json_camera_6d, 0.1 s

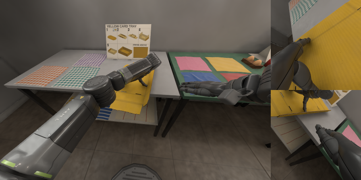R 250 57 375, 2 70 71, -28 -68 68, 29, tips 56 103 74, 27 141 100, 5 154 102, -18 145 97, -40 123 85. L -8 -31 635, 1 71 71, 99 8 -10, 96, tips 9 37 106, 28 -140 101, 17 -146 107, -17 -141 102, -30 -124 85. Base. Head 6 36. Camera 1265, -2 -70 -71
{"right": {"position": [0.250, 0.057, 0.375], "rotation": [-0.960, 0.210, -0.183, -0.278, -0.677, 0.681], "gripper": 0.029, "thumb": [0.056, 0.103, 0.074], "index": [0.027, 0.141, 0.100], "middle": [0.005, 0.154, 0.102], "ring": [-0.018, 0.145, 0.097], "little": [-0.040, 0.123, 0.085]}, "left": {"position": [-0.008, -0.031, 0.635], "rotation": [0.128, -0.700, 0.702, 0.992, 0.081, -0.100], "gripper": 0.096, "thumb": [0.009, 0.037, 0.106], "index": [0.028, -0.140, 0.101], "middle": [0.017, -0.146, 0.107], "ring": [-0.017, -0.141, 0.102], "little": [-0.030, -0.124, 0.085]}, "base": [0.000, 0.000, 0.000], "head": [0.106, 0.627]}

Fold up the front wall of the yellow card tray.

{"right": {"position": [0.250, 0.057, 0.376], "rotation": [-0.960, 0.210, -0.183, -0.278, -0.677, 0.681], "gripper": 0.029, "thumb": [0.056, 0.103, 0.074], "index": [0.026, 0.143, 0.097], "middle": [0.005, 0.154, 0.102], "ring": [-0.018, 0.144, 0.098], "little": [-0.039, 0.123, 0.085]}, "left": {"position": [-0.009, -0.030, 0.635], "rotation": [0.102, -0.701, 0.705, 0.995, 0.064, -0.081], "gripper": 0.096, "thumb": [0.015, 0.036, 0.107], "index": [0.026, -0.141, 0.100], "middle": [0.015, -0.140, 0.113], "ring": [-0.017, -0.141, 0.102], "little": [-0.030, -0.124, 0.085]}, "base": [0.000, 0.000, 0.000], "head": [0.107, 0.627]}
